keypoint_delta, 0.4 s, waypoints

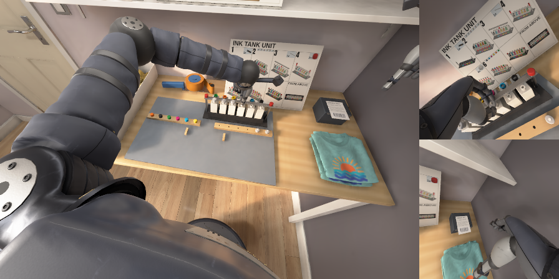R 527 272 390, 0 100 0, 81 0 58, 96, tips 15 -12 123, 21 106 124, 4 106 125, -13 107 122, -28 104 102. L 148 476 531, 0 100 0, -18 0 -98, 10, tips 15 -33 124, 24 -59 125, 6 -57 125, -10 -43 56, -22 -41 51. Base. Head 27 56. Camera 614, 0 83 56, 100 0 0

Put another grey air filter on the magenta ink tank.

R500500500 L500503503502501511498501491t500491497i499503499m500505498r500500500l500500501 B500500500
